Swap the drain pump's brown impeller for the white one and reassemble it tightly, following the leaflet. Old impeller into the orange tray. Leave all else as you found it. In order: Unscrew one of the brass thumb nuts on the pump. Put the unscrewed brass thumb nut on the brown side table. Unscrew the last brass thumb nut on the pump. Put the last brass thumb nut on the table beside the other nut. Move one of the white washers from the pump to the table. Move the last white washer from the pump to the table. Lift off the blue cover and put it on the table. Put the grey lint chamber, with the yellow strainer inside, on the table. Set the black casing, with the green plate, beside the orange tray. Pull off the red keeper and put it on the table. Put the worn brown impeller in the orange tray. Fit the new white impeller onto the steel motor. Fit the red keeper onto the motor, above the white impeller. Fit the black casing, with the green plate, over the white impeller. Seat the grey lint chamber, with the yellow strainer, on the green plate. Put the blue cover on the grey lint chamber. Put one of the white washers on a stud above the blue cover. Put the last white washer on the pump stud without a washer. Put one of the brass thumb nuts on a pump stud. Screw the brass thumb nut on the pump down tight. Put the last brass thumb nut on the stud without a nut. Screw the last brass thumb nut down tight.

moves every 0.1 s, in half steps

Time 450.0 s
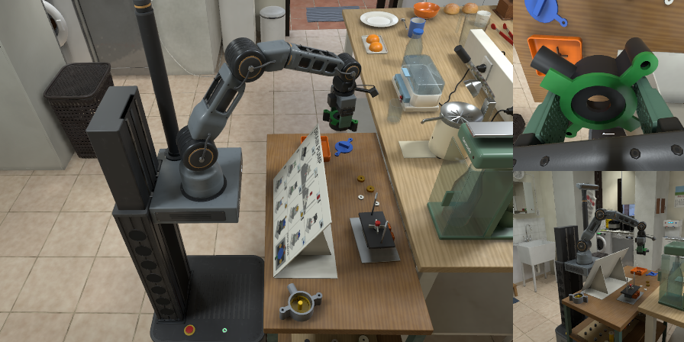C544 R563712531500600500527500404071e485638507

R547482390498426499500
R537498384498416499500
R529508381498412499500
R525514381498408499500
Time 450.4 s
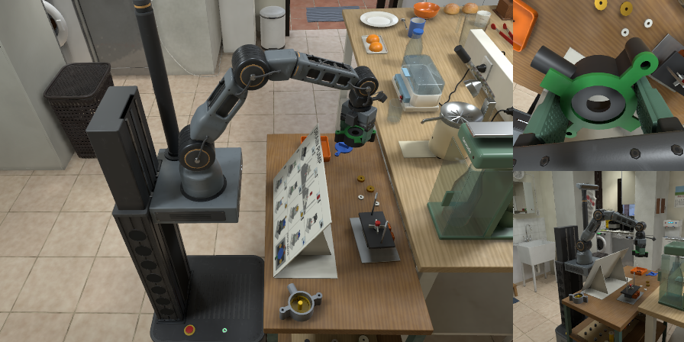C544 R570712510500600500572500431071e489639498

R523516380498408499500
R524516378498408499500
R526514379498408499500
R525514381498408499500
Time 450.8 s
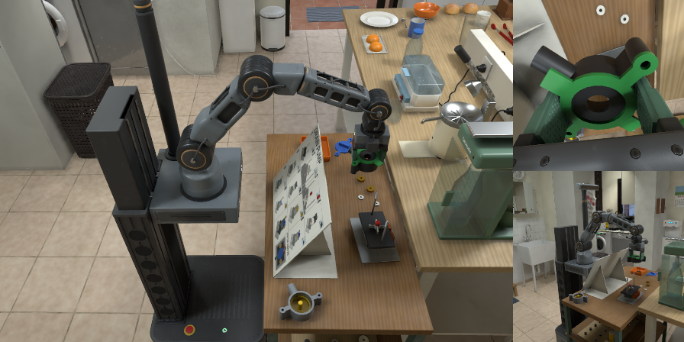C544 R576715481500600500600500499071e493642489

R525514381498408499500
R524514383497410501500
R522514389497416501500
R519516406498424499500
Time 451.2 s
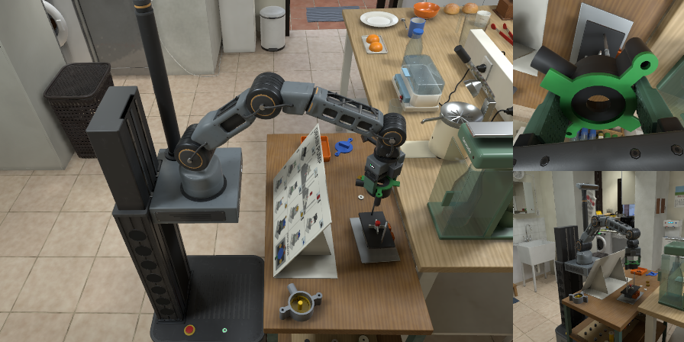C544 R581718457500600500581500558071e500650479

R513526437500440500500
R507532469498456499500
R504522490498476499500
hold
